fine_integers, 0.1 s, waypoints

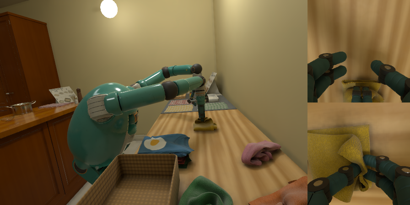R 545 144 828, 0 -8 -100, 2 100 -8, 1, tips 0 -4 145, 12 13 147, -12 13 146. L 536 278 900, 0 0 -100, 100 -2 0, 35, tips 0 26 145, 12 -26 147, -12 -25 147. Base. Camera 512 -887 1156, -24 95 -18, 97 22 -12
54509,14353,82831,287,31385,-1283,55,0,-446,14515,1152,1336,14673,-1151,1301,14573,53628,27785,89962,-22379,-22029,61,3474,0,2635,14545,1152,-2554,14665,-1151,-2543,14675,0,0,0

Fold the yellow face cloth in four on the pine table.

54247,14052,82330,290,31384,-1285,0,0,1174,13632,1151,-54,14134,-1152,258,14194,53660,27731,89970,-22378,-22032,63,3528,0,2696,14552,1152,-2593,14696,-1151,-2602,14678,13,-2,8
